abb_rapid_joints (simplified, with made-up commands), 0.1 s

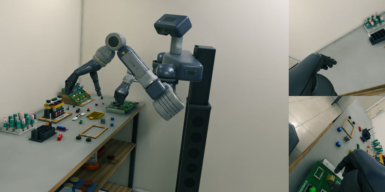R joints 102 50 -71 109 91 -100 -77, 325 -343 57, 18 -4 -98, 22 98 0, 13, tips 14 27 124, 15 67 126, 6 44 74, -10 40 66, -22 39 60. L joints 90 96 -46 95 96 -97 9, 394 428 330, 0 0 -100, -100 0 0, 96, tips 15 12 123, 21 -106 124, 4 -106 125, -13 -107 122, -28 -104 102. Torso joints 517. Base. Camera 133 1589 650, 2 -97 -26, -100 -5 9
T_ROB_R: MoveAbsJ [102.3,50.2,-71.3,109.4,91.1,-100.3,-77.0], v10, fine, tool0;
T_ROB_R: g_MoveTo 12.8;
T_ROB_R: Set_thumb [14.3,27.3,124.0];
T_ROB_R: Set_index [14.7,66.6,125.7];
T_ROB_R: Set_middle [6.4,43.5,73.8];
T_ROB_R: Set_ring [-9.7,40.2,66.3];
T_ROB_R: Set_little [-21.7,38.7,59.5];
T_ROB_L: MoveAbsJ [89.8,96.3,-45.8,94.6,95.5,-96.7,9.2], v10, fine, tool0;
T_ROB_L: g_MoveTo 96.0;
T_ROB_L: Set_thumb [15.1,12.0,123.1];
T_ROB_L: Set_index [21.1,-105.7,124.2];
T_ROB_L: Set_middle [4.0,-106.2,125.3];
T_ROB_L: Set_ring [-12.5,-106.9,121.5];
T_ROB_L: Set_little [-28.1,-104.4,102.2];
Set_torso [516.6];
Set_base [0.0,0.0,0.0];

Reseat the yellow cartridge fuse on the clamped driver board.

T_ROB_R: MoveAbsJ [102.6,49.5,-72.0,109.1,90.2,-100.1,-77.9], v50, fine, tool0;
T_ROB_R: g_MoveTo 12.6;
T_ROB_R: Set_thumb [13.9,27.0,124.0];
T_ROB_R: Set_index [14.6,66.6,125.6];
T_ROB_R: Set_middle [6.3,43.1,73.4];
T_ROB_R: Set_ring [-9.7,40.3,65.4];
T_ROB_R: Set_little [-21.5,38.8,59.6];
Set_base [0.1,0.0,0.0];
